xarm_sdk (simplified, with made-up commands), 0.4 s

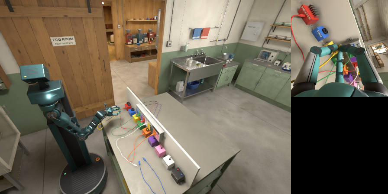R 38 515 1063, -18 96 -23, 84 27 47, 8, tips 0 -15 152, 7 4 150, -12 7 152. Base. Camera 1085 196 1943, -71 43 -56, 50 87 3
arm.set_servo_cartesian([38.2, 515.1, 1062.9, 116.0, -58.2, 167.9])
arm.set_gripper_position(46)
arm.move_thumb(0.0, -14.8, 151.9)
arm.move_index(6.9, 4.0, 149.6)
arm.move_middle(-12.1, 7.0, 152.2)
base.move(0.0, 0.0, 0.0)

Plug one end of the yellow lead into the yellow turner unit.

arm.set_servo_cartesian([45.0, 562.6, 1011.5, 133.6, -52.7, 147.8])
arm.set_gripper_position(0)
arm.move_thumb(0.0, -11.4, 150.4)
arm.move_index(7.2, 3.7, 149.6)
arm.move_middle(-8.5, 1.9, 150.0)
base.move(-0.2, 0.0, 0.0)
